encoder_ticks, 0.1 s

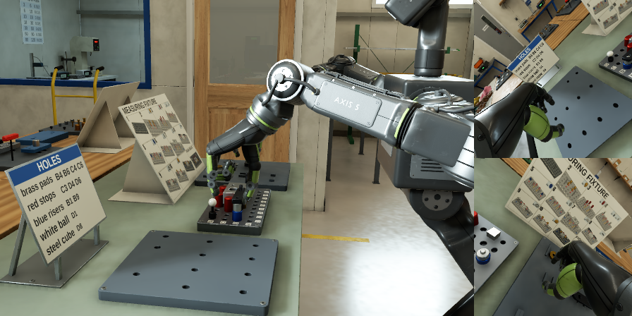R joints 119 62 -123 121 63 -58 68, 479 -252 85, 1 1 -100, 100 2 1, 25, tips 15 19 124, 15 75 125, 6 43 74, -10 40 66, -21 40 59. L joints 83 89 -67 117 85 -69 20, 423 385 156, 0 0 -100, -99 17 0, 28, tips 15 -17 124, 15 -77 125, 6 -43 75, -10 -40 66, -22 -39 60. Torso joints 411. Base. Camera 296 1172 399, 14 -96 -22, -99 -15 2
3401,2753,650,3426,2764,1387,2816,25,15,19,124,15,75,125,6,43,74,-10,40,66,-21,40,59,2991,3063,1291,3381,3019,1257,2271,28,15,-17,124,15,-77,125,6,-43,75,-10,-40,66,-22,-39,60,411,0,0,2048

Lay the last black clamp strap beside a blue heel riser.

3384,2843,662,3386,2786,1415,2683,25,15,19,124,15,75,125,6,43,74,-10,40,66,-21,40,59,2989,3063,1290,3381,3017,1259,2272,28,15,-17,124,16,-78,125,6,-43,75,-10,-40,66,-21,-39,60,412,0,0,2048
